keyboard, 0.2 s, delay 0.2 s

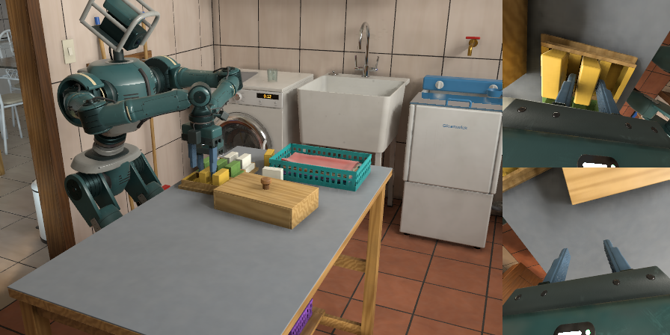R -147 520 1410, -1 100 0, 85 1 -53, 60. L -159 635 1652, 0 100 0, -90 -1 43, 36. Base. Camera 693, 0 35 94, 100 1 0

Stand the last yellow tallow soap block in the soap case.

L> d7 r23 w6
